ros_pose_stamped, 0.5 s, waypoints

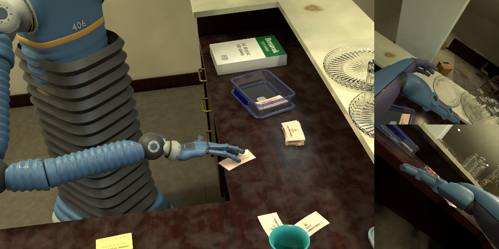R 679 7 720, 30 38 -88, 63 62 48, 91, tips 126 40 80, 17 134 134, 5 158 130, -22 136 133. L 670 364 1258, 92 -18 -34, -14 -98 13, 116, tips 15 27 139, 23 -111 142, 6 -111 142, -11 -111 137. Camera 1545 -929 1755, -60 58 -55, 74 66 -11
right_pose: {position: {x: 0.6790, y: 0.0070, z: 0.7203}, orientation: {x: 0.368, y: 0.896, z: 0.238, w: 0.070}}
right_gripper: {position: 0.0912}
right_thumb: {thumb_x: 0.1261, thumb_y: 0.0399, thumb_z: 0.0802}
right_index: {index_x: 0.0171, index_y: 0.1341, index_z: 0.1336}
right_middle: {middle_x: 0.0051, middle_y: 0.1581, middle_z: 0.1296}
right_ring: {ring_x: -0.0216, ring_y: 0.1358, ring_z: 0.1328}
left_pose: {position: {x: 0.6699, y: 0.3637, z: 1.2575}, orientation: {x: 0.818, y: -0.021, z: 0.568, w: 0.094}}
left_gripper: {position: 0.1162}
left_thumb: {thumb_x: 0.0151, thumb_y: 0.0268, thumb_z: 0.1388}
left_index: {index_x: 0.0231, index_y: -0.1109, index_z: 0.1422}
left_middle: {middle_x: 0.0060, middle_y: -0.1108, middle_z: 0.1421}
left_ring: {ring_x: -0.0106, ring_y: -0.1115, ring_z: 0.1375}

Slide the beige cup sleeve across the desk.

right_pose: {position: {x: 0.6229, y: 0.0304, z: 0.7160}, orientation: {x: 0.407, y: 0.881, z: 0.228, w: 0.082}}
right_gripper: {position: 0.0936}
right_thumb: {thumb_x: 0.1261, thumb_y: 0.0398, thumb_z: 0.0801}
right_index: {index_x: 0.0342, index_y: 0.1399, index_z: 0.1278}
right_middle: {middle_x: 0.0051, middle_y: 0.1574, middle_z: 0.1294}
right_ring: {ring_x: -0.0052, ring_y: 0.1387, ring_z: 0.1282}
left_pose: {position: {x: 0.6697, y: 0.3642, z: 1.2572}, orientation: {x: 0.818, y: -0.021, z: 0.568, w: 0.093}}
